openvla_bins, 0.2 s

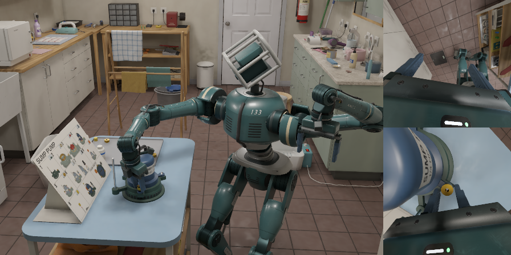R -211 237 1613, 15 84 52, 73 27 -63, 36. L 424 87 1354, 0 92 39, -80 -23 55, 110. Base. Camera 924, 0 -92 -39

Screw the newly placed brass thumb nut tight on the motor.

130 128 127 127 56 97 98 128 128 128 128 128 128 255 128 128 128
